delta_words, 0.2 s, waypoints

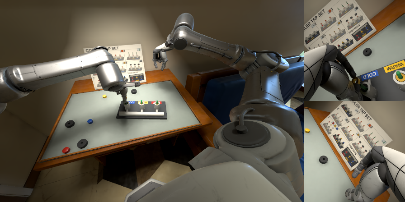R 44 282 577, 0 100 0, -70 0 72, 16, tips 15 28 134, 17 74 136, 7 47 80, -11 43 71. L -150 384 418, -2 100 5, 24 6 -97, 7, tips 17 -33 122, 18 -65 124, 7 -47 75, -11 -44 66. Base. Camera 507, 0 70 71, 100 0 0

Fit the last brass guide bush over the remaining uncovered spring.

R right 0 open 1t500500500i500500500m500499500r500501500 L down 13 near 1 close 7t500498500i500503499m500500500r500500501 B500500500
